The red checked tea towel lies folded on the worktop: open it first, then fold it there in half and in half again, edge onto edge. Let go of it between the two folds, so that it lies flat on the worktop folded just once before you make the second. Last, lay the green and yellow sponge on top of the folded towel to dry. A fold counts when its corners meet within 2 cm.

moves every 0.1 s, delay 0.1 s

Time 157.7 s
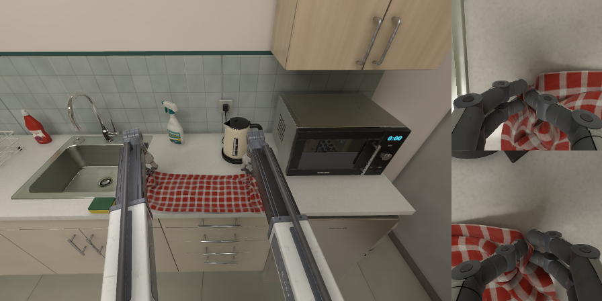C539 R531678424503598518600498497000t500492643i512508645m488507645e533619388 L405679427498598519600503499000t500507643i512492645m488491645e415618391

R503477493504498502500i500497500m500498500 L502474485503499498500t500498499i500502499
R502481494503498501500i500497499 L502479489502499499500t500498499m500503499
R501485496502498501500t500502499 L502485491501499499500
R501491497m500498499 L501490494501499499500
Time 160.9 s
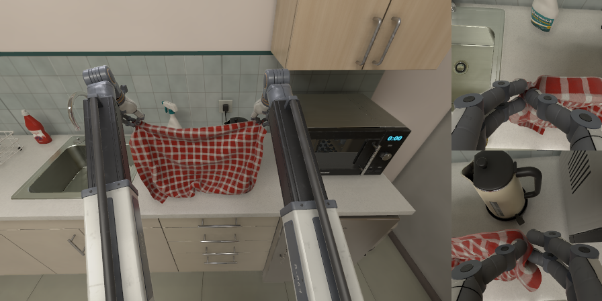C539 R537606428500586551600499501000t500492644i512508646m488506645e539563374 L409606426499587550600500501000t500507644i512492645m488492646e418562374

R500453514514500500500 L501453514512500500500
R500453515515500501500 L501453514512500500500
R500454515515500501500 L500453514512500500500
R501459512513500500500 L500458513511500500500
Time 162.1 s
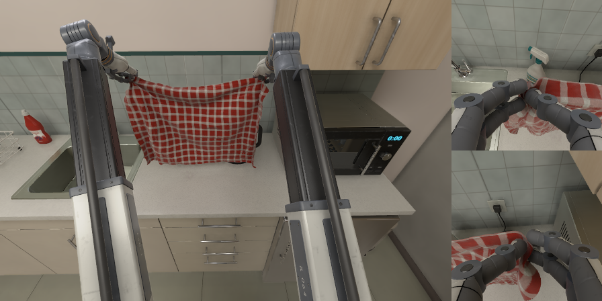C539 R537569441499561580600500501000t500492644i512508646m488506645e539545371 L409569439499567574600500501000t500507644i512492645m488492646e418540373

hold
hold
hold
R501498498
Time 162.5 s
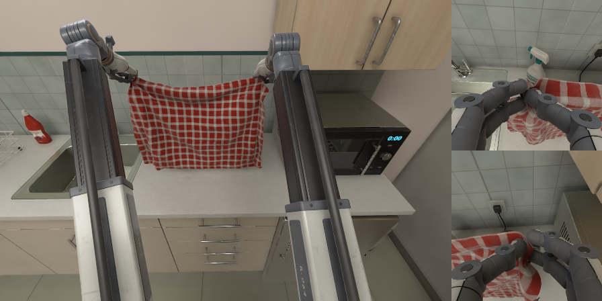C539 R537569441499560580600500501000t500492644i512508646m488506645e539545371 L409569439499567574600500501000t500507644i512492645m488492646e418540373

hold
hold
hold
R501499498
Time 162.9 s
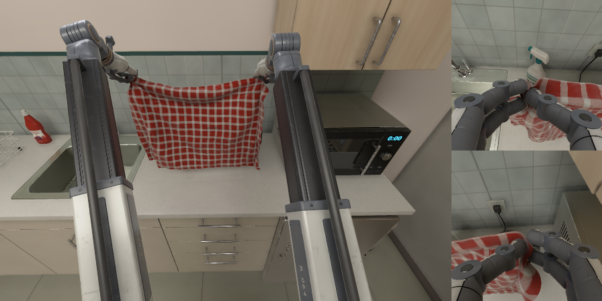C539 R537569441499560580600500501000t500492644i512508646m488506645e540545371 L409569439499567574600500501000t500507644i512492645m488492646e418540373

hold
hold
hold
hold
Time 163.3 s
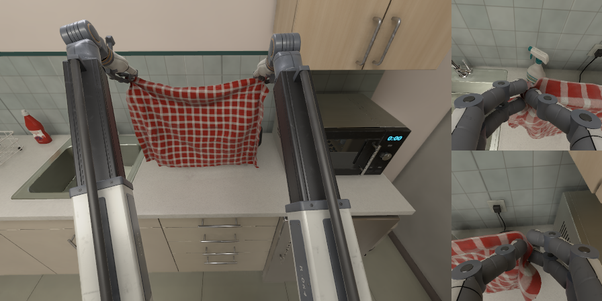C539 R537569441499560580600500501000t500492644i512508646m488506645e540545371 L409569439499567574600500501000t500507644i512492645m488492646e418540373

hold
hold
hold
hold
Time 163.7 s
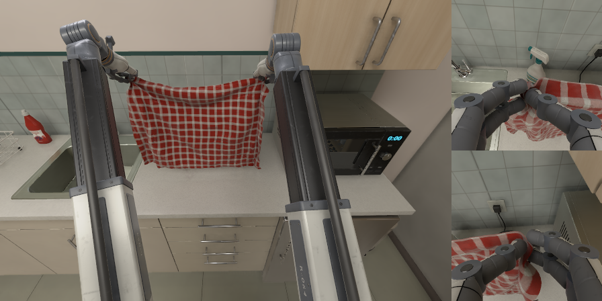C539 R537569441499560580600500501000t500492644i512508646m488506645e540545371 L409569439499567574600500501000t500507644i512492645m488492646e418540373

hold
hold
hold
hold
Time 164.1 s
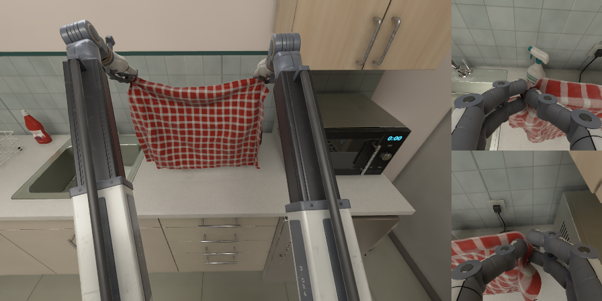C539 R537569441499560580600500501000t500492644i512508646m488506645e540545371 L409569439499567574600500501000t500507644i512492645m488492646e418540373

hold
hold
hold
hold
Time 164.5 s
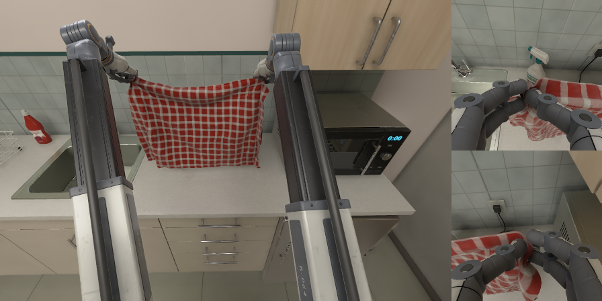C539 R537569441499560580600500501000t500492644i512508646m488506645e540545371 L409569439499567574600500501000t500507644i512492645m488492646e418540373

hold
hold
hold
hold
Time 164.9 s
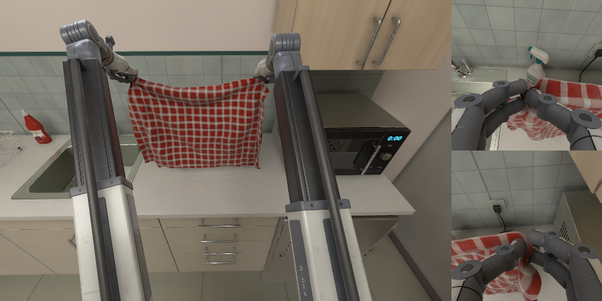C539 R537569441499560580600500501000t500492644i512508646m488506645e540545371 L409569439499567574600500501000t500507644i512492645m488492646e418540373

hold
hold
hold
hold
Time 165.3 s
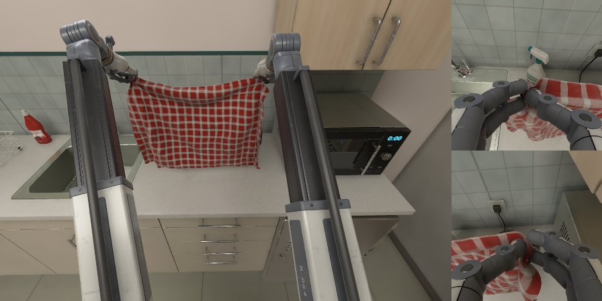C539 R537569441499560580600500501000t500492644i512508646m488506645e540545371 L409569439499567574600500501000t500507644i512492645m488492646e418540373

hold
hold
hold
hold
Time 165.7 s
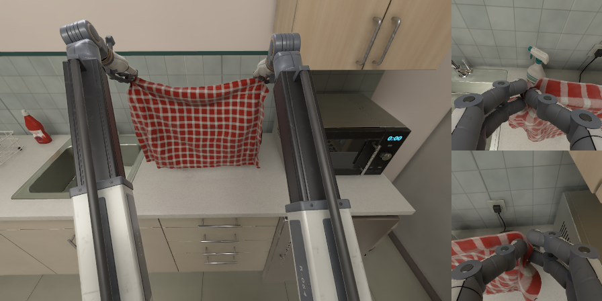C539 R537569441499560580600500501000t500492644i512508646m488506645e540545371 L409569439499567574600500501000t500507644i512492645m488492646e418540373

hold
hold
R502507503 L499508503
R503518506499500500500 L498518506
R503528499495500500500 L498528500497500500500
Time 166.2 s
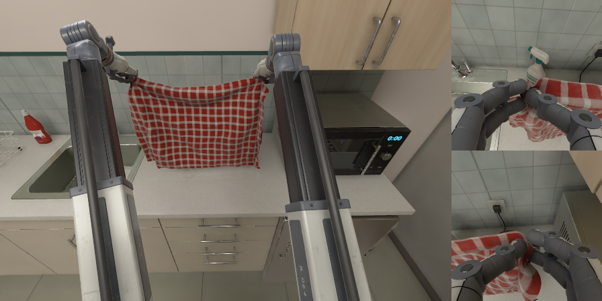C539 R537570441499560580600500501000t500492644i512508646m488506645e540546371 L409570440499567574600500501000t500507644i512492645m488492646e418541374

R502531488491500500500 L498532489494500500500
R502530476488500500500 L498530476492500500500
R502527469487500500500 L499527468491500500500
R502525465487500500500t500504499i500496499 L501525465490500500500i500503499
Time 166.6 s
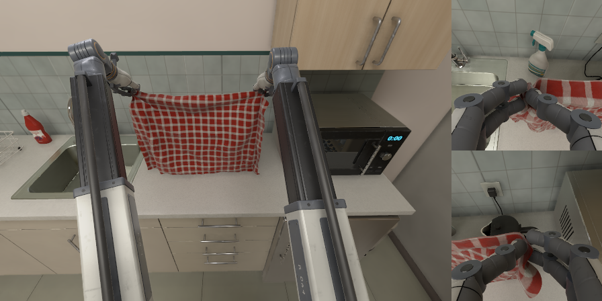C539 R538583438499569572600500501000t500492644i512508646m488506645e540553371 L408583436499572569600500501000t500507644i512492645m488492646e417550373

R501524465488500500500t500505498i500495498m500496499 L501524465490500500500
R501523465488500500500t500507497m500495498 L500523465490500500500t500495498i500504499m500505498
R500523464489500500500t500508496i500493497m500494497 L500523464490500500500t500494497i500505498
R501523464489500500500t500509496i500492497m500493497 L501524464490500500500t500495498i500504499
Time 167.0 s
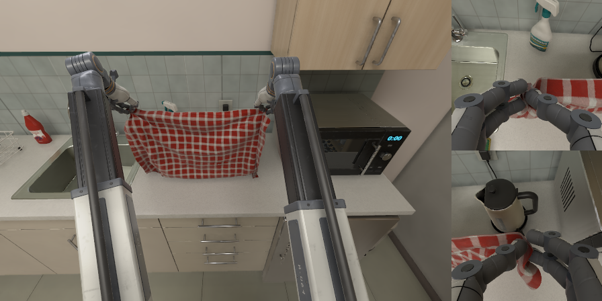C539 R539594423499581559600500501000t500492644i512508646m488506645e541557365 L408594422499581559600500501000t500507644i512493645m488492646e418556365

R501523464489500500500t500508497m500494498 L501524464490500500500t500494497i500505498m500506498
R501523465490500500500t500509496m500493497 L500523465490500500500t500493497i500506498
R500523464490500500500t500511495i500491496m500492496 L500523465490500500500t500491496i500507497m500508497
R500523464490500500500t500509496i500492497m500493497 L501523464490500500500t500492497i500506498m500507498
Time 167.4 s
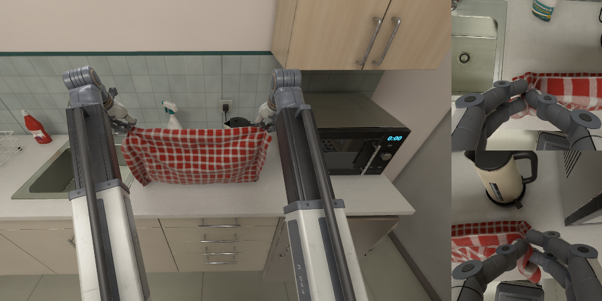C539 R539605408500588547600500501000t500492644i512507646m488506646e541562358 L408605407499588547600500501000t500507644i512493645m488492646e418562358

R501523465490500500500t500507497i500494498m500494498 L501523464490500500500t500494497i500505498m500505498
R501524465490500500500t500506498i500495498m500495499 L500523465490500500500t500495498i500504498
R501524464490500500500t500505498m500496499 L500523465490500500500t500496499i500503499m500504499
R500524464490500500500t500504499i500496499m500497499 L501524465490500500500m500503499
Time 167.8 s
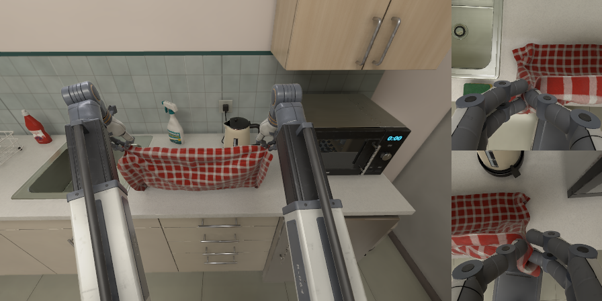C539 R539616394500594534600500501000t500492644i512507646m488506646e541569350 L409616392499594534600500501000t500507644i512493646m488493646e419569350

R500524466490500500500t500505498i500495498m500496498 L501524466491500500500
R501527469491500500500t500504498i500496498 L500527469491500500500m500504498
R501530476492500500500 L500530476492500500500i500504499
R501529496 L501529497
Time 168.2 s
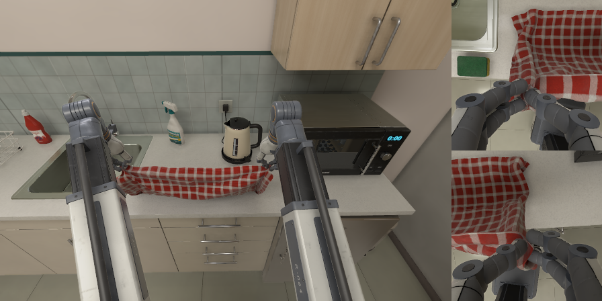C539 R539627379500598521600500501000t500492645i512507646m488506646e541577344 L409627378500598521600500501000t500507644i512493646m488492646e420577344

R500527519500500500500 L501527518500500500500
R500525532503500500500 L500524532503500500500
R500524535505500500500t500505498i500495498 L500523535505500500500t500495498i500504498m500505498
R501524534506500500500t500507498i500494498m500495498 L500523535506500500500t500493497i500506497m500506497
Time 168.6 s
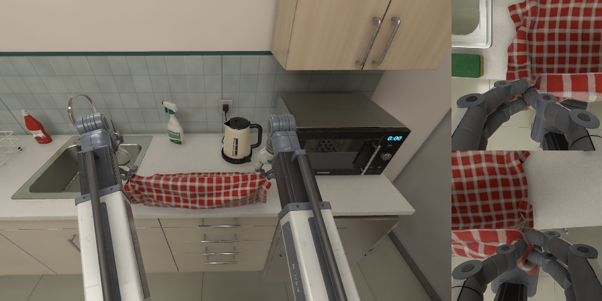C539 R539639384500598519600500501000t500492644i512507646m488506646e541587349 L409639383500598519600500501000t500507645i512493646m488492646e420586349

R501525533507500500500t500508497i500493498m500494498 L500525533506500500500t500492496m500507497
R500526531507500500500t500509496i500492497m500493497 L500526531507500500500t500491496i500508497m500508497
R500528530507500500500t500511495i500490496m500491496 L500527530507500501500t500490495i500509496m500509496
R500529529507500500500t500512494i500489495m500490495 L500529529507500501500t500488495m500510496
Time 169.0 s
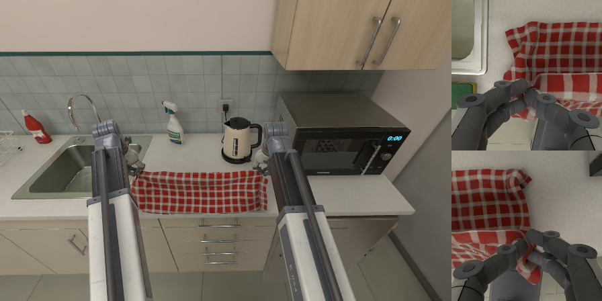C539 R539650399500596527600500501000t500492645i512507647m488506646e541597358 L409650397500596527600500501000t500507644i512493646m488492646e419596358

R501529527508500500500 L500529528508500500500i500509496
R501526523507500500500 L500525524507500500500
R500521519506500500500m500490496 L500521519506500500500t500488494i500510496m500511495
R500516515504500500500t500510495i500492496m500492496 L500516515505500500500t500490495i500509496m500510496
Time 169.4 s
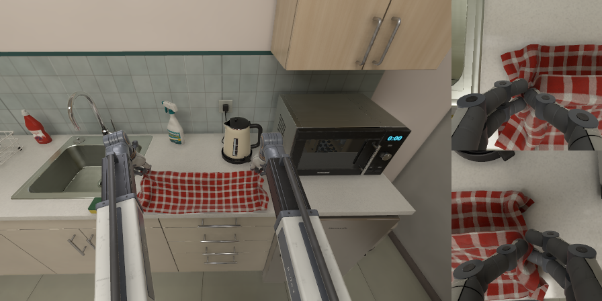C539 R539663411500593536600500501000t500493644i512506646m488506646e541608364 L408663409500593536600500501000t500506645i512493646m488492646e419608364

R500511510503500500500t500506498i500495498m500495498 L500511510t500494498i500505498m500506498
R501505505t500504498i500496498m500496498 L501504505502500500500t500496498i500504498m500505498
hold
R500499499501500500500 Lt500495498i500505498m500506498
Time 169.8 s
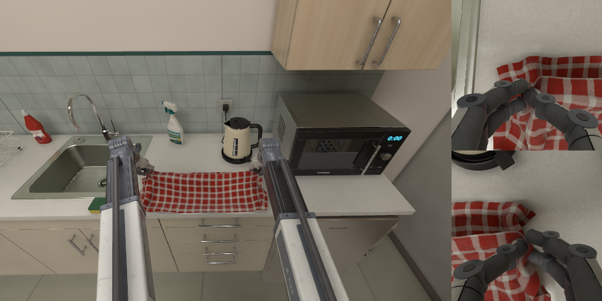C539 R539668416500592540600500501000t500492645i512507646m488506646e541614367 L408668415500591540600500501000t500506645i512493646m488492647e418613366

R500498498
hold
hold
Rm500496499
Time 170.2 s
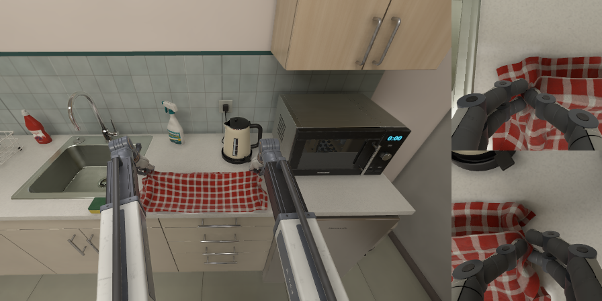C539 R539668416500591541600500501000t500492645i512507646m488506646e541614366 L408668415500591541600500501000t500507645i512493646m488492647e418613366

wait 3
R502504504500500497500 L503500501
R503510510500500494500 L505502503499500500500
R504515515500500491500 L508503505498500500500
R505518517500500489500 L510504506498500500500
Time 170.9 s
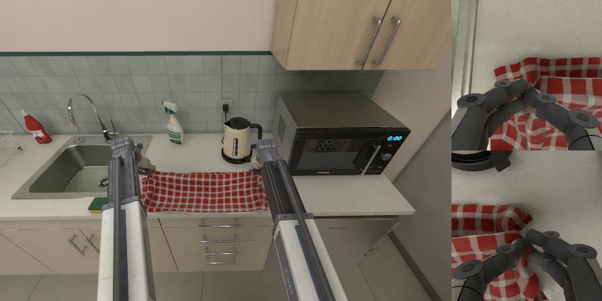C539 R540671419505591541600494501000t500492645i512507646m488506646e539616369 L410669416500592540600500501000t500507645i512493646m488492647e419614367

R506521518500500488500 L510504506
R505521519500500489500 L508505506499500501500
R500521516498500494500 L504505507499500500500
R497520513497501499500 L499505507499500500500
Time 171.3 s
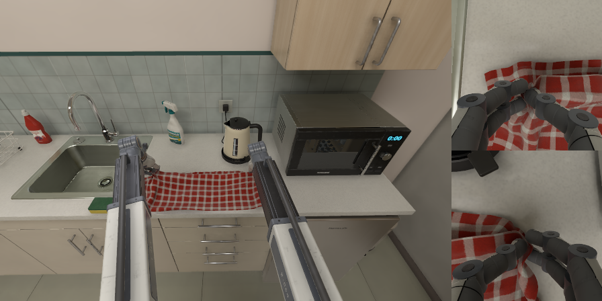C539 R542681427519590540598478502000t500492645i512507646m488506646e534624377 L413672419499593538600501501000t500507645i512493646m488492647e422615371

R494515508497501505500 L494503504
R492508504498501509500 L492501501
R493503500499500508500 L493500500
R495501499500500506500 L495499500
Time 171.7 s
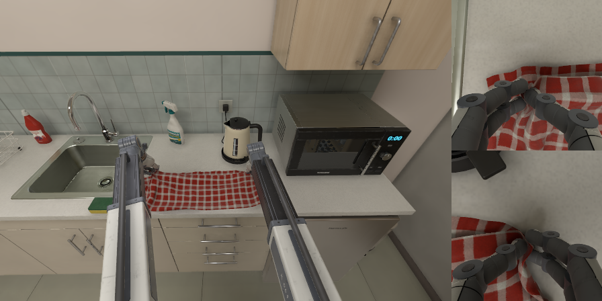C539 R539687431513592536599486501000t500492645i512507646m488506646e534629383 L411674421499593537600500501000t500507645i512493646m488492647e420617374

L497499499
R499499499500500502500
R500499499
hold
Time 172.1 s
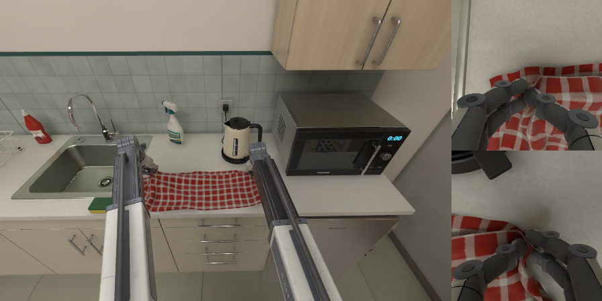C539 R538687431509593536600490501000t500492645i512507646m488506646e535629384 L410674421499593537600500501000t500507645i512493646m488492647e419617374

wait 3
R500500499500500501500
R500501499500500503500
R502501500500500505500 L502498499
R504500500500500505500t500506498 L503498499
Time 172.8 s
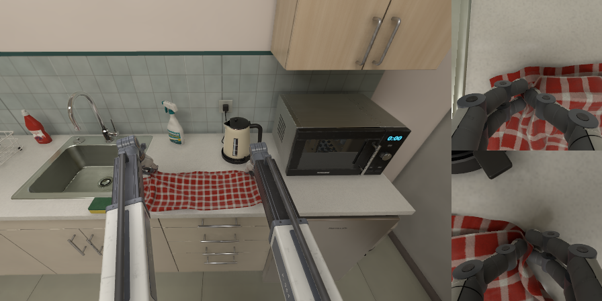C539 R538687431506593536600493501000t500492645i512507646m488506646e536629384 L410674421499593537600500501000t500507645i512493646m488492647e419617374

R507500502500500506500t500507497i500494498m500495498 L506497499
R511500504500500506500t500509496i500493497m500494497 L509497500
R513500504500500506500t500510496i500492497m500493497 L511497500
R513500504500500505500t500511495i500491496m500492496 L511498499
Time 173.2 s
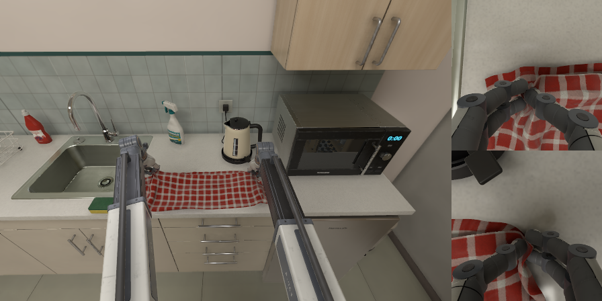C539 R540687432499593536600501501000t500492645i512507646m488505646e542629385 L412674421499593537600500501000t500507645i512493646m488492647e421617374

R512499504500500504500t500512494i500490496m500491496 L510497499
R511500503500500503500 L509497499
R509500502 L507498499
R506500502 L505498499
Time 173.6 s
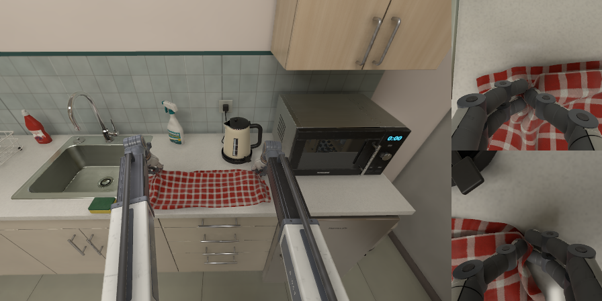C539 R544687434493593535600507501000t500492645i512506646m488505646e548629387 L416673421499593537600500501000t500507645i512493646m488492647e424616374

R504500501 L503498499
hold
hold
hold
R501500499500500501500t500511495i500492496m500493497
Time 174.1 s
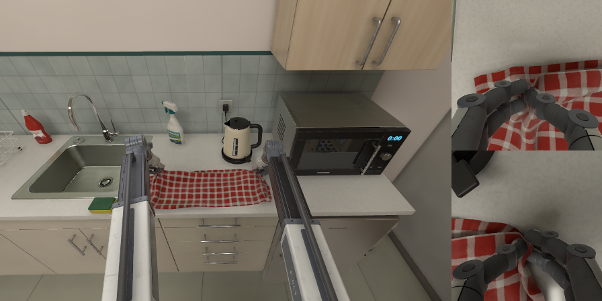C539 R545687434493593535600507501000t500492645i512506646m488505646e550629388 L417673421499593537600500501000t500507645i512493646m488492647e426616374

R500499499501500502500t500503498i500499498m500500499
R499499499501500502500t500494500i500507500m500508500
R498499499501500502500t500490501i500510501m500511501
R498499499500500503500t500490501i500510501m500511501
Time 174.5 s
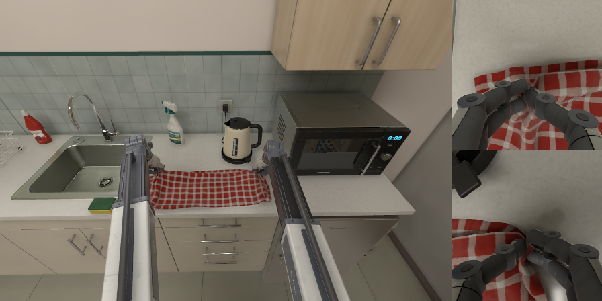C539 R545687434491593536600509502002t500490644i512509646m488508645e550629387 L417673421499593537600500501000t500507645i512493646m488492647e426616374

R498498499500500503500t500492501i500508500m500512501
R498498499500500502500t500493500i500507500m500513501
R497498499500500502500m500513501
R497498499500500503500t500495500i500505500m500513501
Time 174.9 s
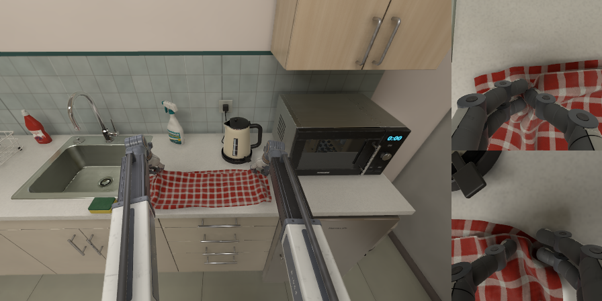C539 R543687434488593536599512501023t500479645i512520646m488520646e551629387 L417673421499593537600500501000t500507645i512493646m488492647e426616374

R497499499500500503500i500504500
R498499499500500502500t500496500i500505500m500510501
R498499499500500502500t500497500
R498499499500500502500i500502500
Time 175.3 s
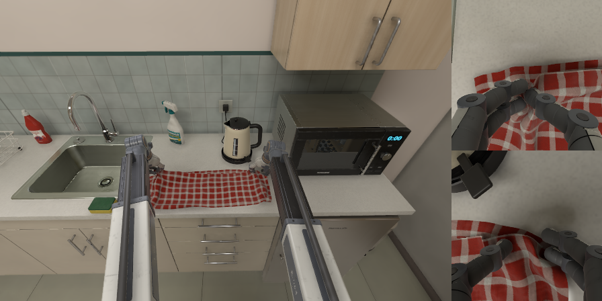C539 R542687434485592536599516501035t500475645i512525647m488528646e551629387 L417673421499593537600500501000t500507645i512493646m488492647e426616374

R498500499
Rm500504502
Rt500503500i500498500m500501501
Rt500507499i500495499m500496500
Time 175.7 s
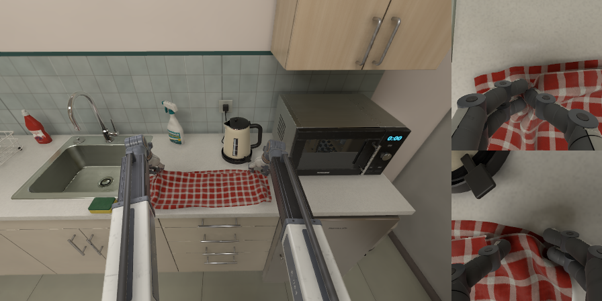C539 R541686434484592536599517501038t500473645i512526647m488530646e551629387 L417673421499593537600500501000t500507645i512493646m488492647e426616374

Rt500511497i500492498m500492499
Rt500508498
Rt500503500i500496500m500496500
hold
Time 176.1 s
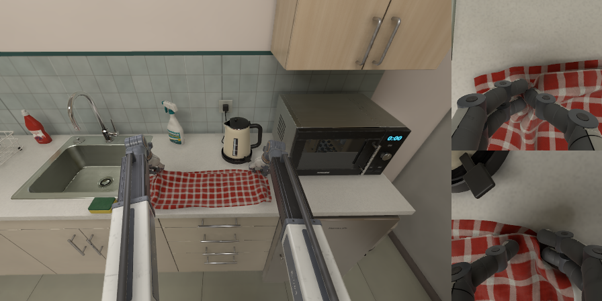C539 R541687434484592535599517501021t500483643i512519645m488523645e551629387 L417673421499593537600500501000t500507645i512493646m488492647e426616374

Rt500499501
Rt500499501
R499500498t500499501i500500501m500501501 L498500499500500501500
R497500497t500499501 L493502500500500504500
R495499497 L488505501499499507500
R493500496 L484507502499499509500
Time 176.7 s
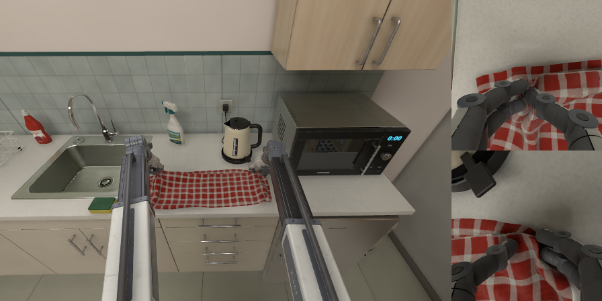C539 R541687434484592536599517501022t500481645i512518646m488523645e551629387 L416674421497593537600503501000t500507645i512493646m488492647e425617374

R493500496m500500501 L481508502500500510500
R493500495 L481509502500500510500
R493500496 L482511501499500509500
R494500496 L484514500499500506500
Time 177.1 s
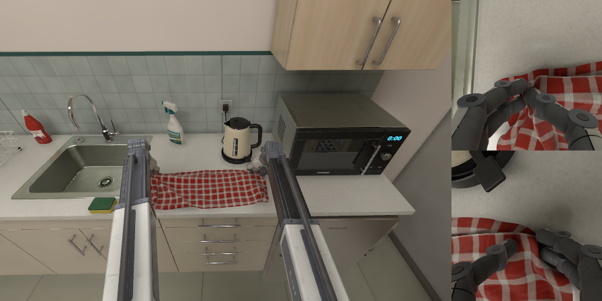C539 R538687433484592536599517501022t500481645i512518647m488522646e549629386 L408678422484592536599516502000t500506645i512493646m488492647e425620376

R495500497 L486516500499499502500
R496500498 L490517499499499498500
R497500498 L495515499499500495500
L499510498499500493500
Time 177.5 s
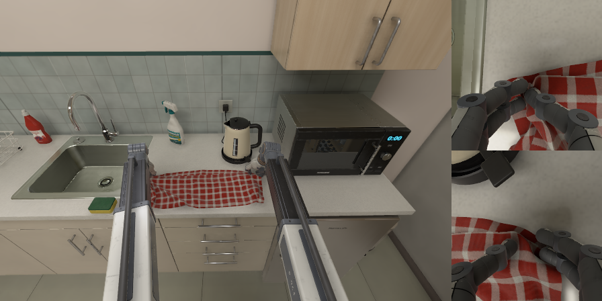C539 R536687432484592536599517501022t500481645i512518647m488522646e547629385 L402685423481592534598520502000t500506645i512493646m488492647e422626378

L502505498499500493500
L503502499499500494500
L503501499499500496500
hold
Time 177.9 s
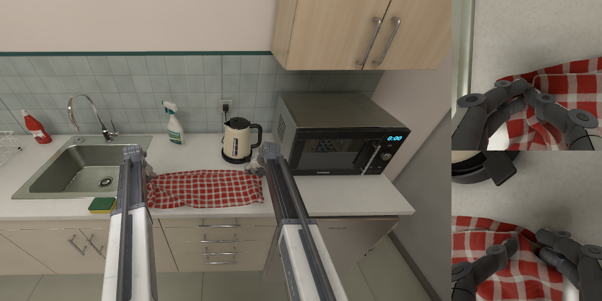C539 R536687431484592536599517501022t500481645i512518647m488522646e547629385 L403688422490594533599510502000t500506645i512493646m488492647e418628379

hold
hold
L500499499500500498500t500496498i500504498m500505498
L500499500500500496500t500502499i500499499m500500498
L500499500500500495500t500508500i500494500m500494499
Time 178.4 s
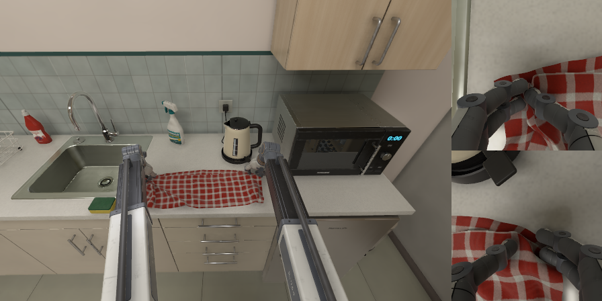C539 R536687432484592536599517501022t500481645i512518647m488522646e546629385 L403689422492594532600508502000t500506645i512493646m488492647e417628379

L501499499500500494500t500511501i500490501m500491500
L502498499500500493500i500491501
L503498499501500493500t500507501i500492501m500493501
L503498499500500493500t500507500i500493500m500492500
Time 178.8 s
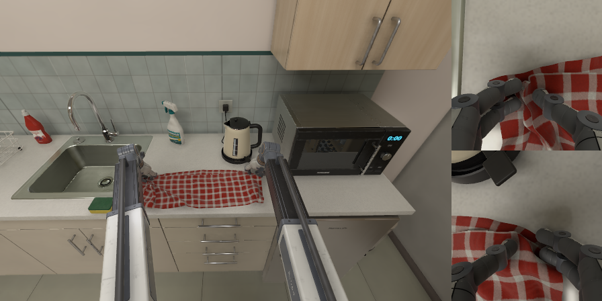C539 R536687431484592536599517501022t500481645i512518647m488522646e547629385 L403689422500595532600500502013t500516645i512485647m488486646e413628379

L502498499500500493500t500505500m500492500
L502497500500500493500t500505500i500494500m500491500
L503497499500501494500i500496500m500492501
L503498499500501495500t500504500i500495500m500492501
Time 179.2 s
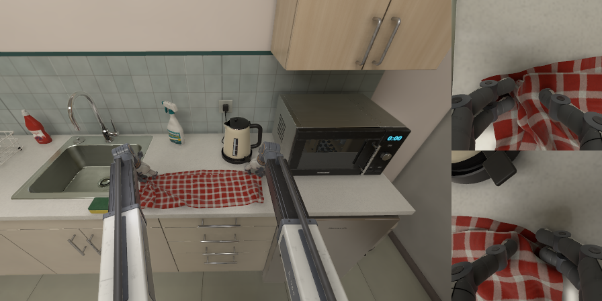C539 R536687431484592536599517501022t500481645i512518647m488522646e546629385 L404688422509594532599489502027t500523646i512478647m488478646e409628379

L502498499501500495500i500497500m500493501
L502498499500500496500m500495500
L502498499500500498500m500496500
L502499500
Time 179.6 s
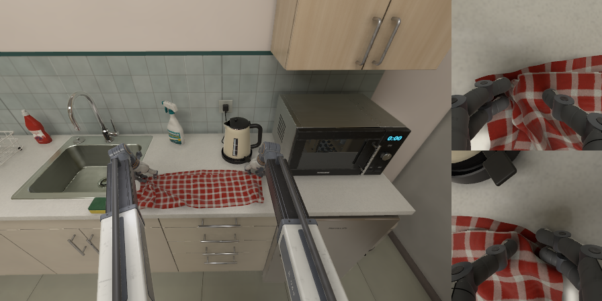C539 R536687432484592536599517501022t500481645i512518647m488522646e546629385 L406688422516593533598483501036t500526646i512474647m488472647e407628380

L502500499m500499501
L501500499
Lm500501501
hold
